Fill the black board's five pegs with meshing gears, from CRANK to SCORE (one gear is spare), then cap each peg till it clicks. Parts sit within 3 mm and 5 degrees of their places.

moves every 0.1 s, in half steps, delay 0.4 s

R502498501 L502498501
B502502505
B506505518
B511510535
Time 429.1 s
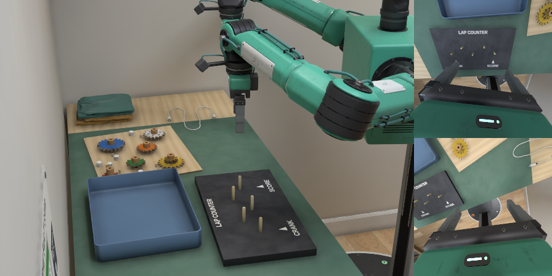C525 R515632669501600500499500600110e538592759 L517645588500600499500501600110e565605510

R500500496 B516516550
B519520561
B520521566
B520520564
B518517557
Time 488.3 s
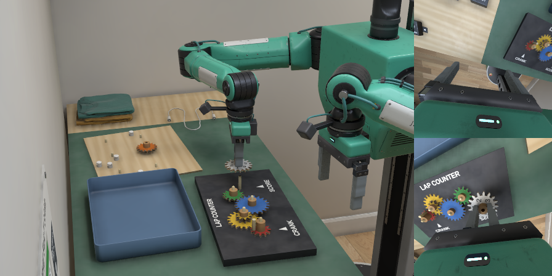C525 R519683604500600500495500600020e488637692 L562645500500600500467500594110e646619473

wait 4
R501500504
R501504504
R502508502
R502510502
R502510502
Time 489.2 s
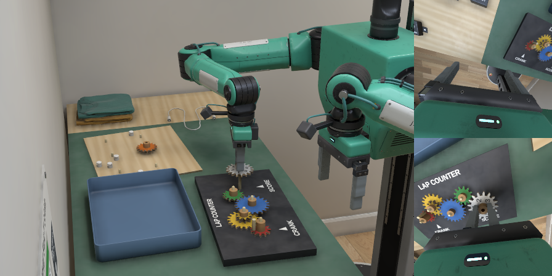C525 R520685603500600500495500600020e488638691 L562645500500600500467500594110e646619473

R502508502
R502508502
R502510502
R502510502
R500510502
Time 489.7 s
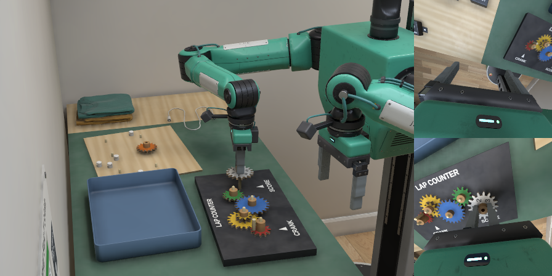C525 R520688603500600500495500600020e489640691 L562645500500600500467500594110e646619473

R500508502
R502508502
R502510502
R502510502
R502510502
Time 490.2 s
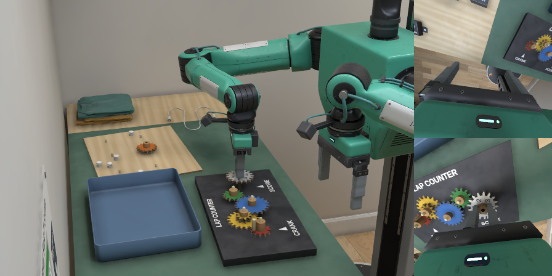C525 R520691603500600500495500600020e489641691 L562645500500600500467500594110e646619473

R502510502
R502508502
R500508502
R500510502
R501510504
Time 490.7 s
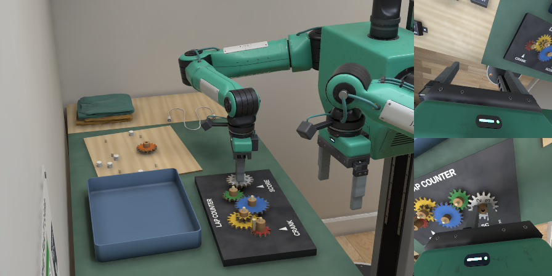C525 R520694603500600500495500600020e489643692 L562645500500600500467500594110e646619473

R502508502
R502506502
hold
hold
R502502502500500498513
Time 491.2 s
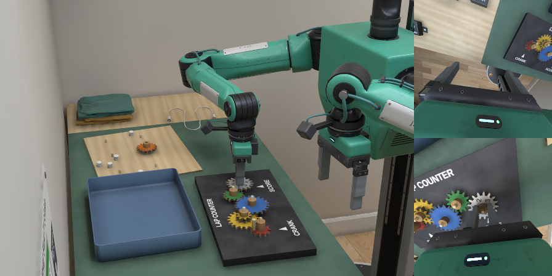C525 R520697603499600500495500600020e489644692 L562645500500600500467500594110e646619473

hold
hold
hold
hold
hold
R500482502
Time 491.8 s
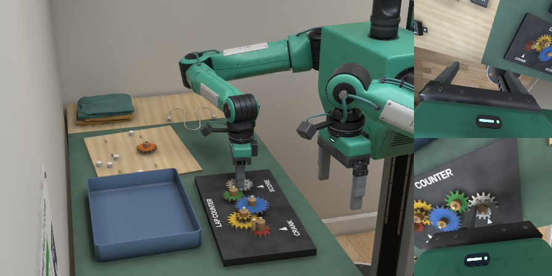C525 R520698603500600500495500600033e489645692 L562645500500600500467500594110e646619473

R499462504
R491442507
R478434513500498500500
R446450522500496500500
R418474534500494500500
R405490540500494500500
R403496540500492502500
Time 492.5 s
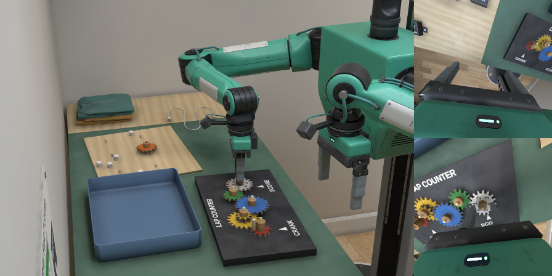C525 R519690603500600500495500600033e489641692 L562645500500600500467500594110e646619473

R403498540500492502500
R403498540502492500500
R403498540502494500500
R403500540500494502497
R403500540500492502500
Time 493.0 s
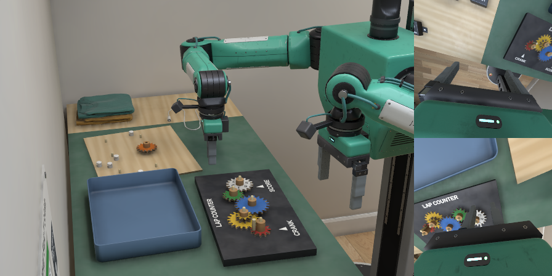C525 R498684611500600500490500599033e490636705 L562645500500600500467500594110e646619473

R403500540500492500500
R409502537500494500500
R418510534500494502500
R433520528
R448530522500496502500
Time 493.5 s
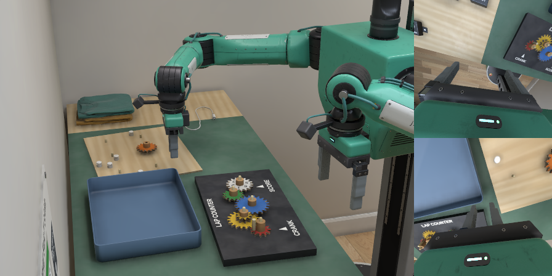C525 R471684621500600500483500598030e491635713 L562645500500600500467500594110e646619473

R468534513
R483532507
R493524505
R499516504
hold
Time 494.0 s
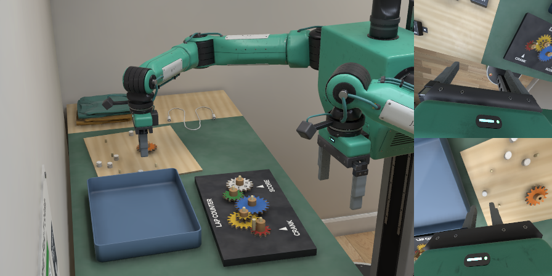C525 R451688629500600500478500597030e492636715 L562645500500600500467500594110e646619473

hold
hold
hold
hold
R502514500
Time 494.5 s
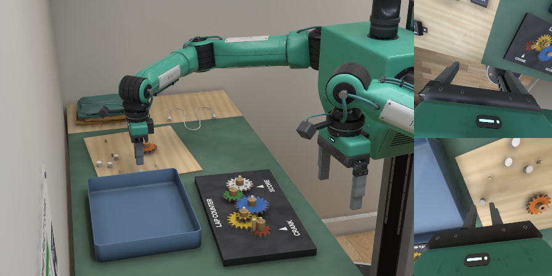C525 R448694630500600500477500597030e492639714 L562645500500600500467500594110e646619473

R502530500
R502540500
R502538502500498500500
R502528502
R502516502500500500500
R502508500
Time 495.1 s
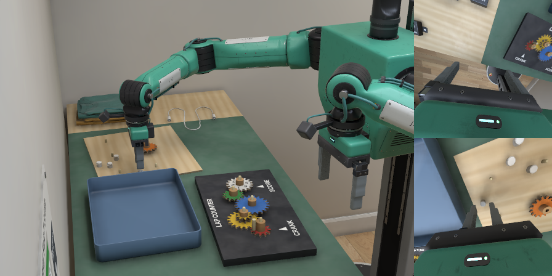C525 R448698630500600500477500597030e492640714 L562645500500600500467500594110e646620473

hold
hold
R502498502500500500470
hold
hold
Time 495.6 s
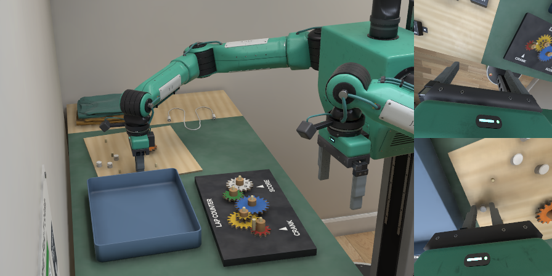C525 R448704630500600500477500597030e492643714 L562645500500600500467500594110e646619473

hold
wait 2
R502488502
R502472502
R502450500
R507430497
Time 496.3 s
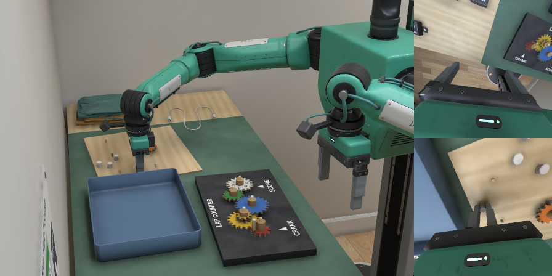C525 R449704630500600500477500597015e492643713 L562645500500600500467500594110e646619473

R523426481
R547442457
R566464437
R576480429
R578490427
